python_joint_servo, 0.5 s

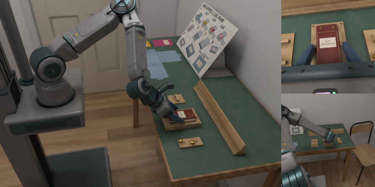R joints -23 62 -67 130 -50 -72 -120, 549 -193 41, 73 -1 -68, -2 -100 -1, 68. Torso joints 474. Base. Camera 252 -886 715, 16 78 -61, 98 -20 0
arm.servo_j([-0.402, 1.086, -1.161, 2.262, -0.868, -1.249, -2.091])
arm.gripper.move(0.068)
torso.move(0.474)
base.move(0.000, 0.000, 0.000)

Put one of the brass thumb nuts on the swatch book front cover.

arm.servo_j([-0.438, 1.016, -1.276, 2.168, -1.207, -1.116, -1.802])
arm.gripper.move(0.058)
